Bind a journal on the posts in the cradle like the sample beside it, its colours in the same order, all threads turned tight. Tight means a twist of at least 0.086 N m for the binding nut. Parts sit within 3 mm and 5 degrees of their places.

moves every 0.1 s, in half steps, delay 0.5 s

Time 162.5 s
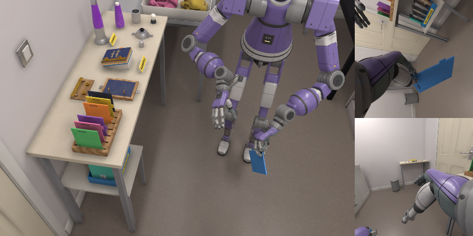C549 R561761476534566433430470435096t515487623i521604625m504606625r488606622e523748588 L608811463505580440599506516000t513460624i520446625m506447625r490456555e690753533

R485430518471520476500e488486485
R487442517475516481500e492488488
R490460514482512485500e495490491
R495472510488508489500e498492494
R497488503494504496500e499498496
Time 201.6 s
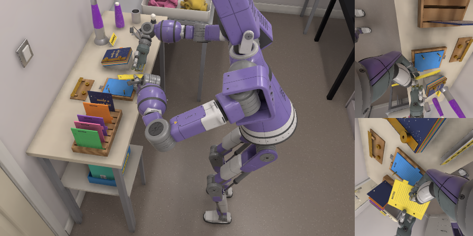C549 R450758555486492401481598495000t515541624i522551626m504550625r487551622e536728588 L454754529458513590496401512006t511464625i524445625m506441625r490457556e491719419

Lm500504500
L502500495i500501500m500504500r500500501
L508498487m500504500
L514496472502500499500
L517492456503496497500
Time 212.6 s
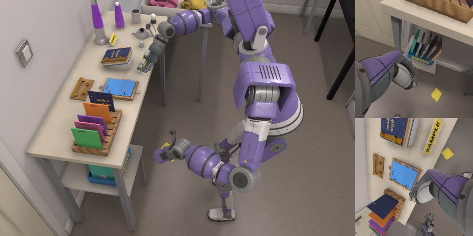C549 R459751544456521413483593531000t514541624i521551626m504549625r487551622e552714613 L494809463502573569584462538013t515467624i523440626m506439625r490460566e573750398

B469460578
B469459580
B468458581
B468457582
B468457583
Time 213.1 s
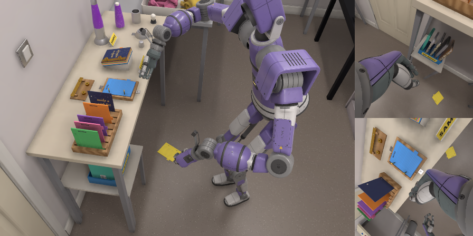C549 R464751529480521404475593526000t514541624i521551626m504549625r487551622e537714619 L519809460485573567572462558013t515467624i523440626m506439625r490460566e611750417

B468457583
B468458581
B468460579
B469461577
B470461577
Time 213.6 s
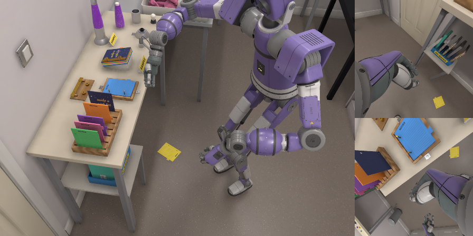C549 R473751515506521402469593518000t514541624i521551626m504549625r487551622e516714622 L544809463467573560554462575013t515467624i523440626m506439625r490460566e647750450

B471462573
B473464569
B474467564
B476470558
B479474552
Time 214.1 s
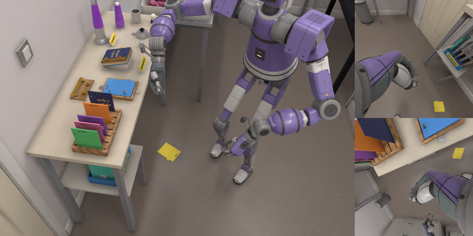C549 R486751504534521408465593509000t514541624i521551626m504549625r487551622e497714618 L569809474451573548530462587013t515467624i523440626m506439625r490460566e671750491

B481476548
R499502498 B484480541
B486483535
B488487527
B491490519
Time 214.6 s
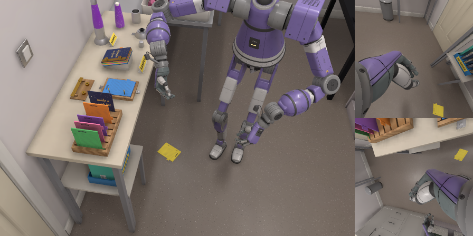C549 R497751498554521418464593500000t514541624i521551626m504549625r487551622e482714612 L585809488441573536509462592013t515467624i523440626m506439625r490460566e681750528

Rt501504499 B495494512
hold
hold
Rt501503499
hold
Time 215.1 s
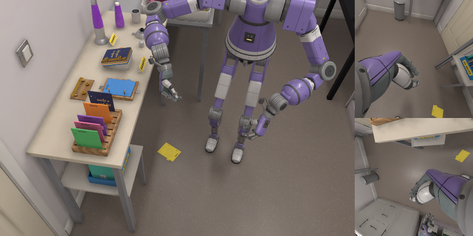C549 R504751496563521425465593496000t514541624i521551626m504549625r487551622e476714607 L592809496438573529498462592013t515467624i523440626m506439625r490460566e683750547

hold
hold
hold
hold
Rt500499500i500505501m500499499
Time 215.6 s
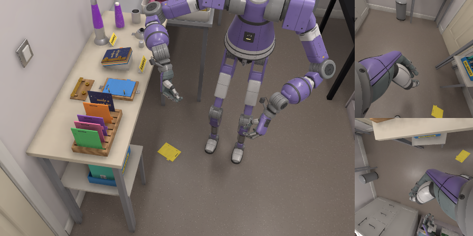C549 R505751495564521426465593496000t514541624i521551626m504549625r487551622e475714606 L593809496437573528497462592013t515467624i523440626m506439625r490460566e683750548

Rt500483503i501521504m501491486r501493493
Rt499468503i497538502m502488467r503484474
Rt499460500i496540498m502494459r503487456
Rt501463496i496532495m501503469r501499456
Ri496519496
Ri497511496m500502496
Rm500502497
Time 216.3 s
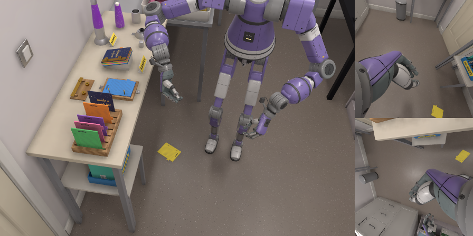C549 R504751495564521426465593496007t515532626i522566629m505542615r488545616e475714606 L593809496437573528497462592013t515467624i523440626m506439625r490460566e683750549

hold
Rt500499500i500501500
Rt500506502i500495502 Lt500501500i500498500m500499500
R500504500t500512501i500486502 L500502500t500503500i500497500m500498500
R500510500t500515501i500483498 L500506500m500498500
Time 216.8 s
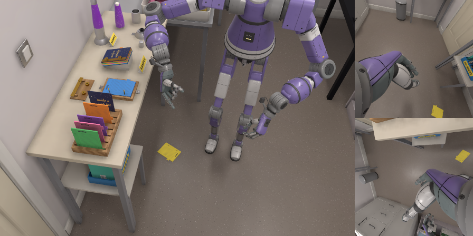C549 R504751495564521426465593496069t515489623i515604624m506542577r490540567e475714606 L593809496437573528497462592013t515467624i523440626m506439625r490460566e683750549

R500510500t500510499i500488495
Rt500508494i500491487
Rt500510487i501489485
Rt501510484i502490489
Rt501509488i502490495
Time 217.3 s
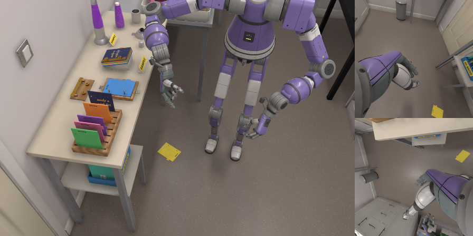C549 R505752495564521426465593496052t515500625i515591625m506543575r490540567e475714606 L593810496437573528497462592017t515469624i523437626m506437625r490460566e683750549

Rt501511494i500498499
Rt500505499i500499500
Rt500503499i501494499m500500499r500500498
R497504497498500505500t499497500i500498500m500500499r500500499
R492508494493498511500t500502499i500499500m501500500
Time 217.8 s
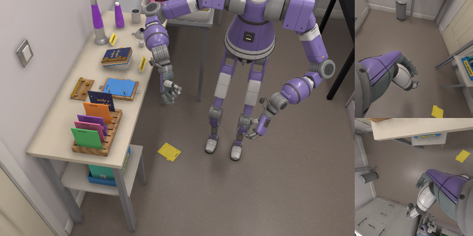C549 R504753495564521426465593496028t516516609i517574608m506543575r490540567e475715606 L593810496437573528497462592018t515470624i523437626m506437625r490460566e682750549

R488512489491496516500t500501499i500498499m500500501
R483514487488496521500t501508498i501491497m500500498r500501498
R480516486486494526500t501500500i500499500m499500500r500500501
R480520484481492532500t500500501i499504502r500500501
R479522482479490537500m500500501
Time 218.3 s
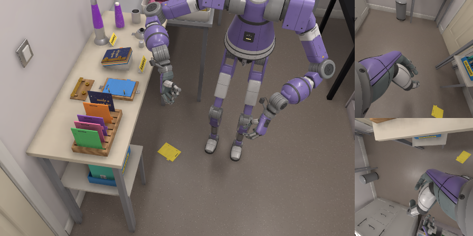C549 R504754495563522426461592494021t516521607i517570608m506544574r490540565e476715606 L593810496437573528497462592018t515470624i523437626m506437625r490460566e682750549

R479524482478488541500
R482524483478486546500e513528500
R484528484476482553500e515532501
R491528486475478557500
R497532491476474561500
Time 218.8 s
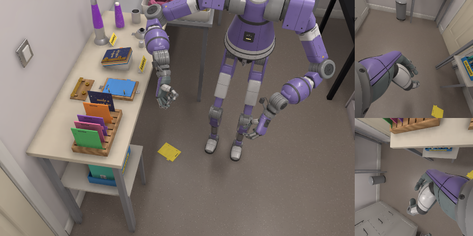C549 R499759490562527426440577478018t517524607i517569608m506543574r490540566e477718606 L593810496437573528497462592018t515470624i523437626m506437625r490460566e682750549

R504538494478474560500
R512546498479470562500
R518554502482468563500e524538502
R524564509483466561500e524536502
R536576517487462560500e528540503
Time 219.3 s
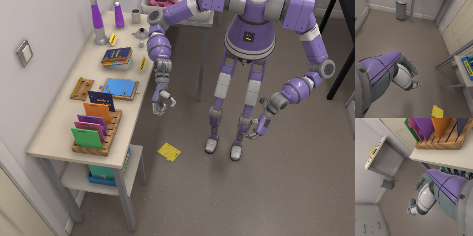C549 R495766487559541431420535452018t517524607i517570608m506543574r490540566e480725606 L593810496437573528497462592018t515470624i523437626m506437625r490460566e682750549

R547588526491458560500e534542505
R552592535495458559500e534540507
R562604544499452558500
R565606554502450554500
R566608562503448552500e536534511
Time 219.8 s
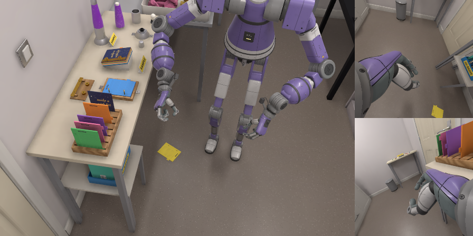C549 R501783489551561440435481426018t517524607i517570608m506543574r490540566e487736606 L593810496438573529497462592018t515470624i523437626m506437625r490460566e682750549

R566612575506446549500e536534513
R563608580509446544500e534528512
R561606587512446540500e531524510
R556600591512448536500e531522510
R551594593513450532500e529520511
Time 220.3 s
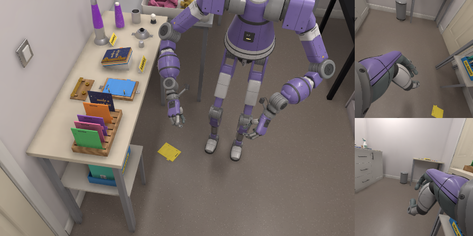C549 R518813504534585460494459409018t517524607i517570608m506543574r490540566e496746609 L593810496438573529497462592018t515470624i523437626m506437625r490460566e682750549

R544586593514452529500e527518510
R537576589515456526500e524516509
R530564581513460521500e522512507
R525554572512464517500e521510506
R520544563511470513500e518510504
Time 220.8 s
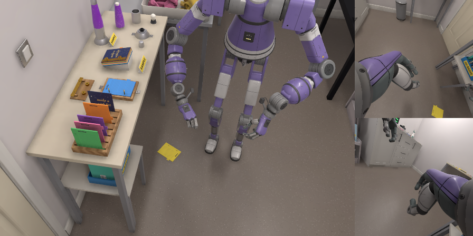C549 R531838525520596479543472414018t517524607i517570608m506543574r490540566e505752612 L593810496437573528497462592018t515470624i523437626m506437625r490460566e682750549

R514536552510476511500e515508506
R511524538507484508500e510506503
R507516525504490505500e505502502
R502508512503494503500e503500501
hold
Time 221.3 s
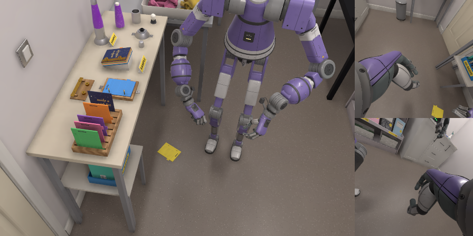C549 R538854547506600495574492433018t517524607i517570608m506543574r490540566e511756614 L593810496437573528497462592018t515470624i523437626m506437625r490460566e682750549

hold
hold
hold
R500502500 L500502500
R501506502 L501508502
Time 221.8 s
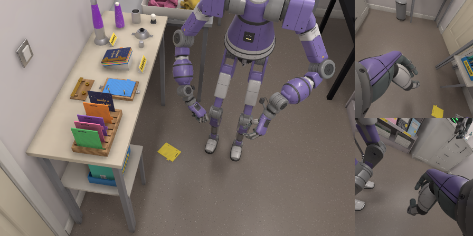C549 R540858553502600499580498440018t517524607i517570608m506543574r490540566e513757615 L593810496437573529497462592018t515470624i523437626m506437625r490460566e682750549

R501514504e496512501 L501516504e496520508
R502520506e490520501 L501524504502500499500e497532510
R502528506502500499500e490528501 L501530504e498540507
R500530500e492532501 L498530501e498542505
R501540502e492540501 L498540501e498550507
R499542498e491542499 L499542498e496552508
R500548500e497546497 L500546500e496552508
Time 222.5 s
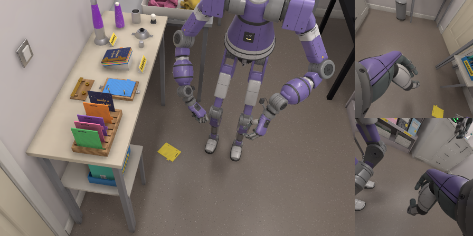C549 R540861554502600499580498440018t517524607i517570608m506543574r490540566e512759615 L593814497438573529497461592018t515470624i523437626m506437625r490460566e682753550

R499552498e502548495 L500552500e494552508
R499550498e502548495 L500550500e494552508
R499544498e497542499 L499544498e496548506
R500540500e496540499 L499538498e499544503
R500540500e496540499 L500540500e499544503
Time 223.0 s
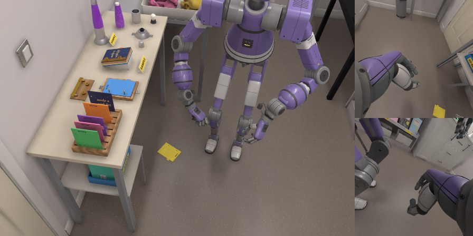C549 R540871554502600500580499440018t517524607i517570608m506543574r490540566e511769615 L593823497438573529497461592018t515470624i523437626m506437625r490460566e681766552

R499542498e497542499 L500542500e498546505
R499542498e499542498 L500542500e498546505
R499542498e499540498 L499542498e497544503
R499540498e499540498 L499540498e497544503
R499542498e499542498 L499542498e495544504
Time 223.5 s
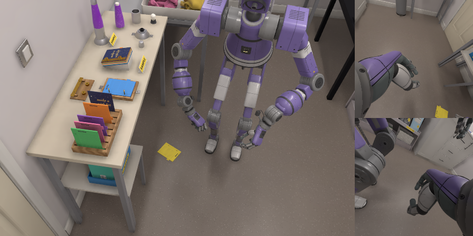C549 R540883554502600500580498440018t517524607i517570608m506543574r490540566e511781614 L593835497438573529497461592018t515470624i523437626m506437625r490460566e680779553

R500542500e499540498 L500542500e498544505
R500544500e501540497 L500544500e498542505
R500544500e501542497 L500544500e497542503
R500542500e499540498 L499542498e497542503
R500540500e497538499 L500540500e497542503
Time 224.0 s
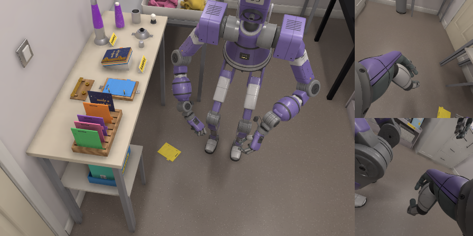C549 R540894554502600500580498440018t517524607i517570608m506543574r490540566e510792613 L593846497438573529497461592018t515470624i523437626m506437625r490460566e679790554

R500544500e501542496 L500544500e497542503
R500544500e501542496 L500544500e497542503
R502544499e499542496 L500544500e497544503
R500542500e496540499 L500542500e497544503
R500544500e497540499 L500542500e497544503
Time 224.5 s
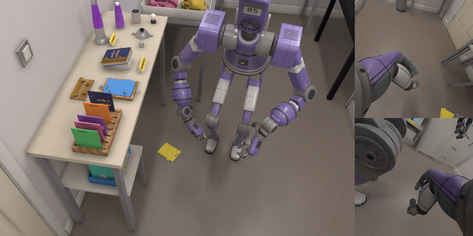C549 R540907554502600500580498440018t517524607i517570608m506543574r490540566e510803612 L593859497438573529497461592018t515470624i523437626m506437625r490460566e678802555

R500544500e497542499 L500544500e497544503
R500546500e499544496 L500546500e497546503
R497542499e496542499 L500544500e499544503
R499542498e496542499 L500542500e499544503
R500544500e495544498 L500544500e499546503
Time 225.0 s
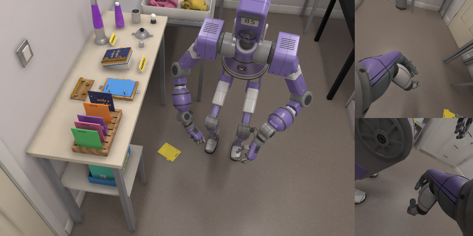C549 R540917554502600500580498440018t517524607i517570608m506543574r490540566e510813612 L593869497438573529497461592018t515470624i523437626m506437625r490460566e678813556

R500544500e495542498 L500544500e499546503
R500544500e495542498 L500544500e499546503
R499542498e496542499 L499542498e499546503
R499544498e495544498 L499544498e497546503
R500542500e494540500 L500542500e499546503
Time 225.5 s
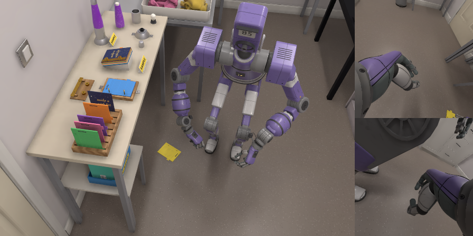C549 R540929554502600500580498440018t517524607i517570608m506543574r490540566e509825611 L593881497438573529497461592018t515470624i523437626m506437625r490460566e677825556

R500542500e494542500 L500542500e499546503
R500544500e494544500 L500544500e499548503
R499542498e494542500 L500542500e499546503
R499542498e494542500 L500542500e498546505
R499540498498500501500e494542500 L499540498e498546505
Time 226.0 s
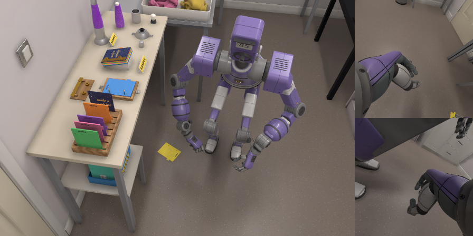C549 R540940554502600500580498440018t517524607i517570608m506543574r490540566e508836610 L593892497438573529497461592018t515470624i523437626m506437625r490460566e677837557

R499538498e492540503 L499536498e498544505
R500532500e491536503 L500530500498500501500e499542504
R500524500e492528503 L500524500e498534505
R500518500e498520501 L500520500e496524506
R499512498e503512501 L498510501e493512504
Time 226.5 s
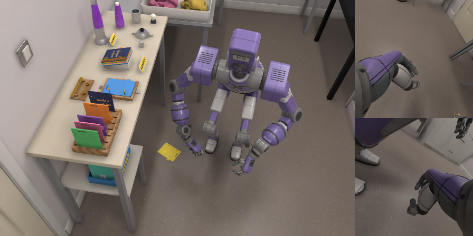C549 R540951553502600500580498440018t517524607i517570608m506543574r490540566e506847610 L593903497438573529497461592018t515470624i523437626m506437625r490460566e676849558

L500506500e495506504
hold
hold
hold
R501506502 L500506500e495508504
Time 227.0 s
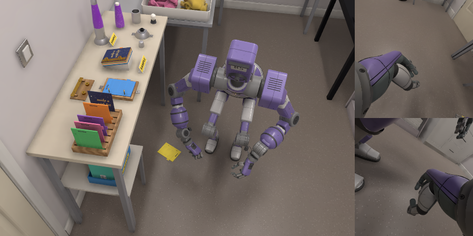C549 R539958553502600499580498440018t517524607i517570608m506543574r490540566e505854611 L593910497437573528497462592018t515470624i523437626m506437625r490460566e675857559

R501518502e505518502 L500520500e487522511
R501534502e509534501 L500536500e481538517
R500546500e512544498 L500548500e479544518
R499550498e513546494 L500550500e480544515
R499550498e513544494 L500550500e479540513
R499544498e509538495 L500542500e481536513
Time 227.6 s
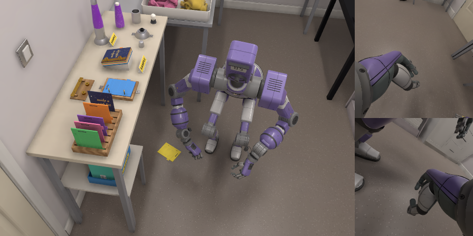C549 R540959553502600499580498440018t517524607i517570608m506543574r490540566e505856611 L593911496437573528497462592018t515470624i523437626m506437625r490460566e674859560

R500530500e501528497 L500528500e485530512
Le489516510
L500504500
hold
R500502500
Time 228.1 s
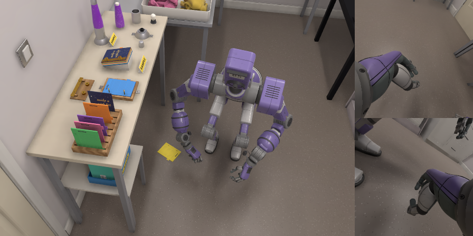C549 R539971553502600499580498440018t517524607i517570608m506543574r490540566e509867610 L593923496437573529497462592018t515470624i523437626m506437625r490460566e669870564

hold
hold
B500496500
B500491500
B500485500
